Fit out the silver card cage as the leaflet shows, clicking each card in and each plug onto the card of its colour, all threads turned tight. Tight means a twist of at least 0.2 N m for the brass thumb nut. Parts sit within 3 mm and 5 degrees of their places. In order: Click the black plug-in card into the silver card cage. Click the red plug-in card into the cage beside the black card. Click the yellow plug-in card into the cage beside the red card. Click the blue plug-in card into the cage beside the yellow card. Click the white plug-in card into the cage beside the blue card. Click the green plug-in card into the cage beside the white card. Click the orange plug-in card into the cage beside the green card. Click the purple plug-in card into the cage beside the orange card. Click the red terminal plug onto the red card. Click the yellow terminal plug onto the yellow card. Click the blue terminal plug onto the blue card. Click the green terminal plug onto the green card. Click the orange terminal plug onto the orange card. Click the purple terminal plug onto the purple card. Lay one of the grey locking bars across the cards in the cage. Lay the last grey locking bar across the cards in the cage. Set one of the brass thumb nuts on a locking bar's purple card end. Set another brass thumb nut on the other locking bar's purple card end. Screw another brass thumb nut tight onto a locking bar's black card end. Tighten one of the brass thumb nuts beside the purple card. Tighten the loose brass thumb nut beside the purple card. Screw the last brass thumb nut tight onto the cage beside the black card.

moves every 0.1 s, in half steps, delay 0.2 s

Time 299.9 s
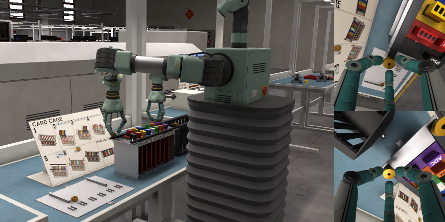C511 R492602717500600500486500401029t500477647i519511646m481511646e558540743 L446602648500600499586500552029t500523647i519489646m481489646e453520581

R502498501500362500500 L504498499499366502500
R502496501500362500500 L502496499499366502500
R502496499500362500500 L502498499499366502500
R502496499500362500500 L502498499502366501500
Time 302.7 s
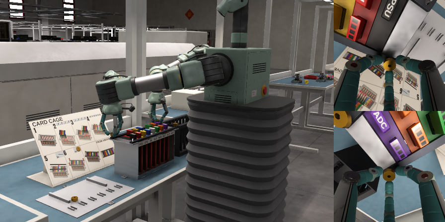C511 R492604717500600500401500516028t500478647i520511646m481511646e553517740 L446604648500600499539499408029t500522647i520488647m481489647e455546578

R502496499500524500500i496498500m500501500 L502496499500524500500t500499500i496503500m505503500
R502496499500562500500t500500499i496498501m499500500 L502496501500560500500t500497499i499501499m502501499
R502498499500600500500i499499500e499522502 L502498501500598500500t500492496i492504496m509505495
R502498501500626500500t500507498i494497497m508495497 L502498501500624500500t500487494i487507493m515507492
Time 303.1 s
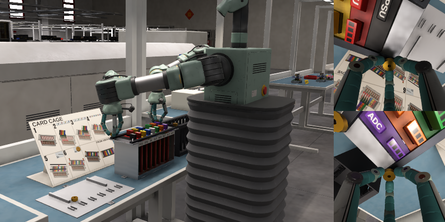C511 R492604717500600500409501541023t500480647i516509647m482511647e553518740 L446604648500600500515500401022t500520648i516491647m483491647e455545578

R504500501500634500500t500512496i488494493m515491493 L502498501500632500500t500487494i487508493m515507492
R504498501500636500500t500516493i481491488m521488488 L502496501502634501500
R504498501500636500500 L504496501502634501500t500487494i486509492m516508491
R504498501500636500500 L504496501499634502500t500485493i484510491m518509490
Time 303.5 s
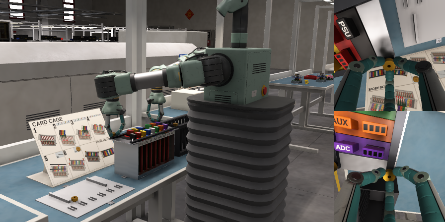C511 R492604717500600499470501596019t500484646i516506646m484511646e555522742 L445604648500600500437501423020t500518647i516491646m485492646e454540578

R504496499502636499500m518487489 L504496501499632502500t500484492i482511489m519510488
R504496499501634498500i481493490 L504496501499632502500m519509489
R504496499500634500500 L504496499500634500500
R504496499500636500500 L504494499500634500500m519509489
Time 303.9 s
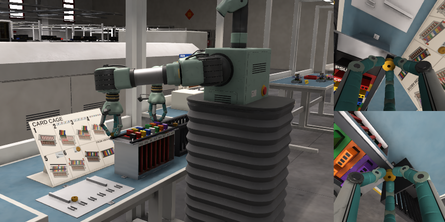C511 R492604717501600499553500585018t500484646i516506646m485511646e555525742 L445605648500600500400500496019t500517646i515491646m485492646e453534578

R505496497502636501500e504532501 L504494499500634500500
R505498497501636498500 L504496499500632500500
R505498497500634500500 L504496499500632500500
R505498497500634500500i481494490m518487489 L502496499500632500500
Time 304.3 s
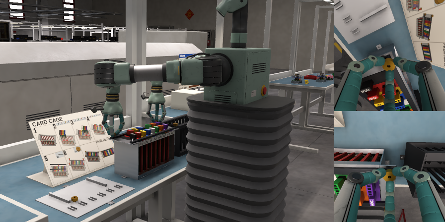C511 R492604717500600499599500514018t500484646i516506646m484510646e557530743 L446605648500600500431500573019t500517646i515491646m485492646e453530579

R503496497500636500500 L502496499500634500500
R504496495501636498500 L502496499501634502500t500485493i483512489m520508489
R504498495501636498500 L502496499502634501500
R502498494501634498500 L502496499500634500500
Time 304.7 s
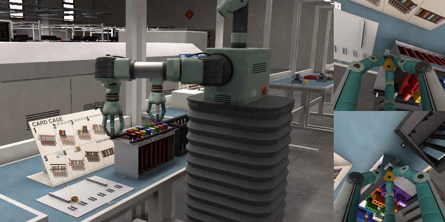C511 R493604717500600500575499434018t500484646i515507646m484510646e558535743 L446605648500600500510500600019t500517646i515490646m485492646e453525580

R501498496500634500500 L500496500500632500500
R501496496500634500500 L500496500499632502500
R501496496500636500500i481495490m518487489 L500496500501634502500
R499498496500636500500 L502496501500634500500
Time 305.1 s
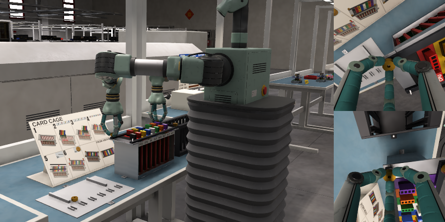C511 R493604717500600500510499400018t500484646i515507646m484510646e558540743 L446605648500600500574500567019t500517646i515491646m485491646e453522581

R499498498500636500500 L500496500500634500500
R499498498500634500500e496542486 L502496501500634500500
R499498498500634500500 L501496502502634501500
R498498499500634500500 L501496502500634500500
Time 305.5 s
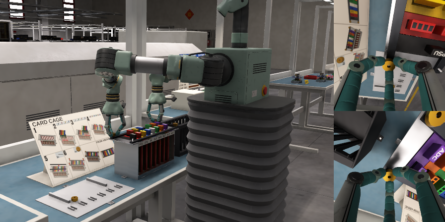C511 R493604717500600499423500436018t500484646i515507646m484510646e559547741 L446605648500600500597500478019t500517646i515491646m485491646e453519582

R500496500502628501500 L501496502499626502500
R500496500502588501500 L501496502499586502500
R500498500500542500500
Rt500512494i484496492m516489491 L501496502500510500500
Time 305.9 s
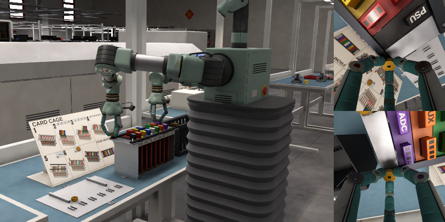C511 R493604716500600500400500500018t500484646i515507646m484510646e559553739 L446605647500600500562500421019t500517647i516492646m485491646e453516583

Rt500513493i482495491m518488489
Rt500514493m519487489 L503496503502500501500
hold
hold
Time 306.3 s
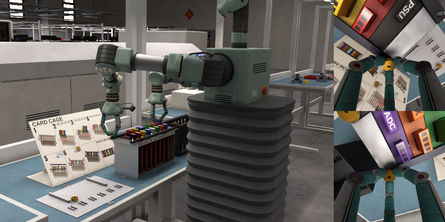C511 R493604716501600499400501503018t500484646i515507646m484510646e559554739 L446605647500600500560500420019t500517647i516492646m485491646e453516584

R499496502500496500500t500511495i486496493m514490492 L503496503500496500500t500488495i487508493m515507492
R501496502500486500500t500504498i495499498m505497498 L503494503500486500500t500496498i495503498m505503498
R499490502500446500500t500499500i501500500m499500500 L503488503500446500500t500501500i501500500m499500500
R501484502499402502500t500498500i502501500m499501500 L503482503500404500500t500502500i502499500m498499500
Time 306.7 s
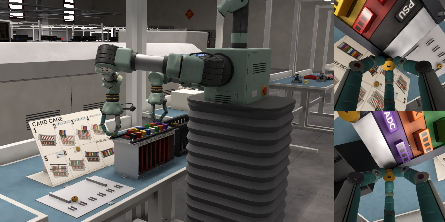C511 R493604716501600499400501500019t500483646i515507646m483510647e559553739 L446605647500600500562500422020t500518647i516492646m485491646e453516583

R501482502499372502500t500497500i503501500m498502500 L502482501500376500500t500503500i502497500m497499500
R502488501499362502500 L502490499500368500500i503497500m498499499
R503494497499362502500t500498500i503502500 L503496497500366500500i501499500
R503498497499362502500t500498500i502502500 L503498497502364501500t500502500i501499500m498499500
